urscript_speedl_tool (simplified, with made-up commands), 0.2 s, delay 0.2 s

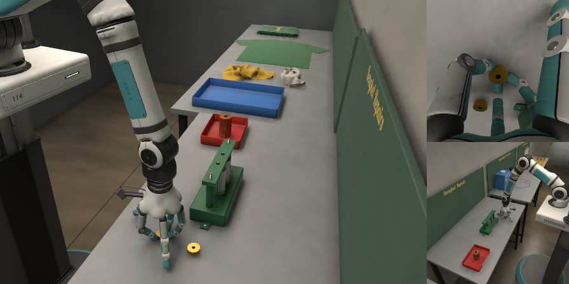R -109 660 669, -1 100 0, 86 1 51, 26, tips 0 -21 146, 101 -33 139, 13 18 146, -12 17 146, -99 -32 140. Base. Camera 676, 2 50 87, 100 -3 0

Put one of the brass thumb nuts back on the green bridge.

speedl(in_tool([0.008, 0.016, -0.147, 0.01, 0.00, -0.57]), a=5)
rq_move(236)
set_thumb([0.000, 0.000, 0.000])
set_index([-0.026, 0.010, 0.016])
set_middle([0.000, 0.000, 0.000])
set_ring([0.000, 0.000, 0.000])
set_little([0.000, 0.000, 0.000])
set_base([0.000, 0.000, 0.00])
